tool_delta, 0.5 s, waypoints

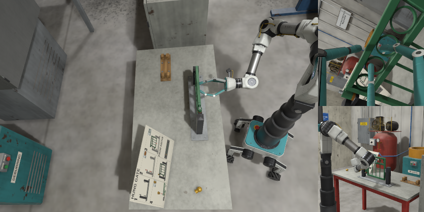R 92 1283 711, -100 0 -1, 0 100 -6, 46, tips 0 -30 199, 25 15 199, -25 15 199. Base. Camera 1554, -11 90 42, 99 13 0

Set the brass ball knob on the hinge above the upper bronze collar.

R497449472476501500499t500500500i500500500m500500500 B500500500
